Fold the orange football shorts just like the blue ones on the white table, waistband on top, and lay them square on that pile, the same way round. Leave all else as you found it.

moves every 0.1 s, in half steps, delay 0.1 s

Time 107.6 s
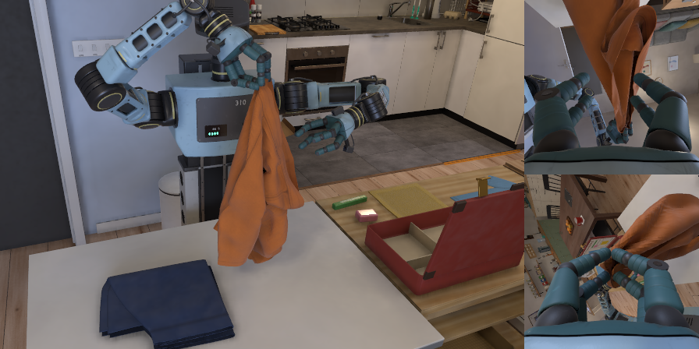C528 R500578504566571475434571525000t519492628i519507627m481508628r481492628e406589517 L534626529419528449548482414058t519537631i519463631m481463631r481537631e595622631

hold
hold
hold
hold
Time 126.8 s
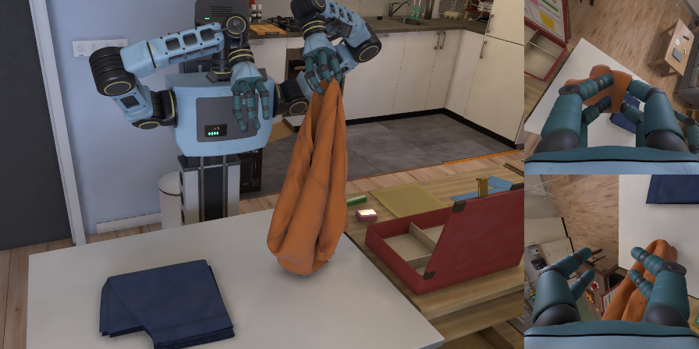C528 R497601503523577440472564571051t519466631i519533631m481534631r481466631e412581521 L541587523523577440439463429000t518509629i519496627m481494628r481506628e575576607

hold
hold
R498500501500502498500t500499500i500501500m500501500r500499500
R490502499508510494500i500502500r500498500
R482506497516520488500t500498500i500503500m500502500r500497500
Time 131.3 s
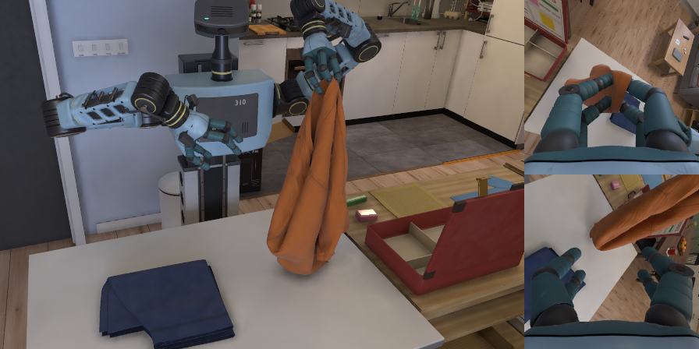C528 R478621499565570529576442470081t518452631i519549631m481548631r481451631e380611518 L540587523523577440439464429000t518509629i519496627m481494628r481506628e575576607

R501516504548522492500
R501518504548522492500
R503518505546522491500e478520513
R502518507546524489500
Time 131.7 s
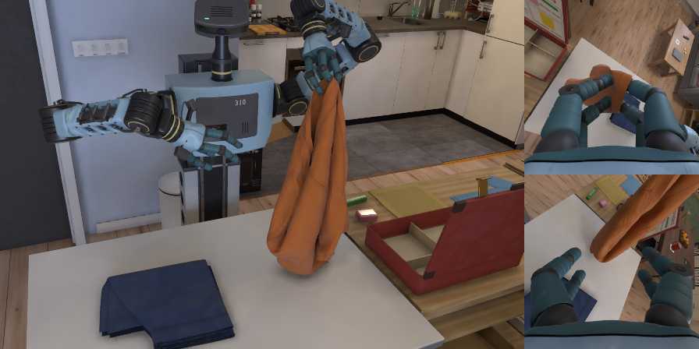C528 R479624500572558538568450446081t518452631i519549631m481548631r481451631e378615519 L540587523523577440439464429000t518509629i519496627m481494628r481506628e575576607

R502516507546524489500
R502516507548524490500
R504518507548522492500
R507518506548522492500
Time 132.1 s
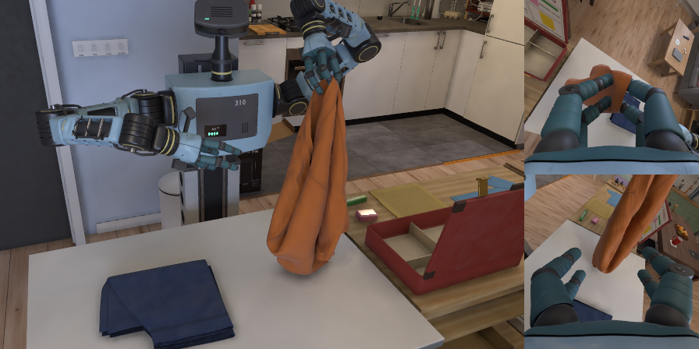C528 R479626500580544541557464427081t518452631i519549631m481548631r481451631e374618521 L540587523523577440439464429000t518509629i519496627m481494628r481506628e575576607

R508520508548522492500e483538510
R508520508546524491500e482546514 Le500500500
R508520510546524491500e483546516
R506518508544522491500e483542518
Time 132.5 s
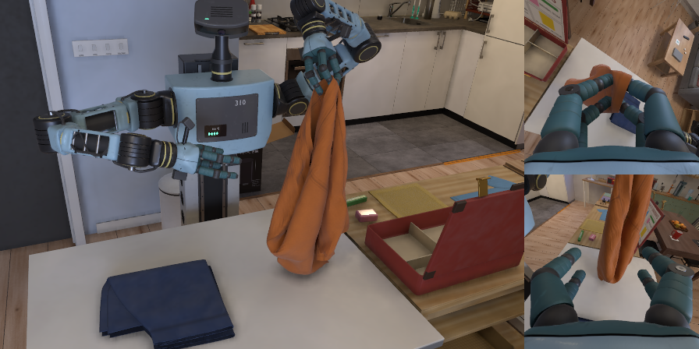C528 R481629501587529540546483413081t518452631i519549631m481548631r481451631e371624523 L540587523523577440439464429000t518509629i519496627m481494628r481506628e575576607

R504512507533516494500
hold
hold
R501500504502500499500
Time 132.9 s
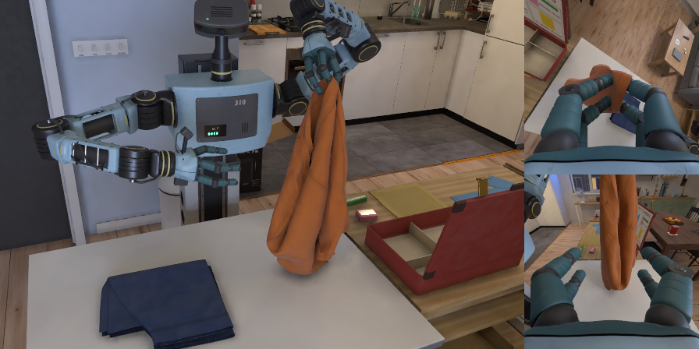C528 R482631502592518536537499407081t518452631i519549631m481548631r481451631e369629526 L540587523524577440439464429000t518509629i519496627m481494628r481506628e575576607

hold
hold
hold
hold
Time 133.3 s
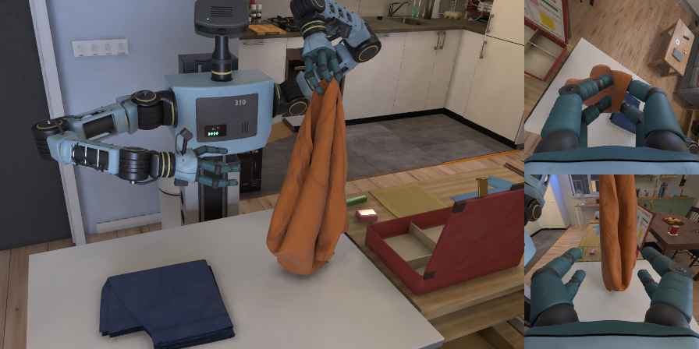C528 R482631502592517536537500407081t518452631i519549631m481548631r481451631e369629526 L540587523524577440439464429000t518509629i519496627m481494628r481506628e575576607

R501498502
R503498505
hold
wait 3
R516502508500498500500i500499500r500501500
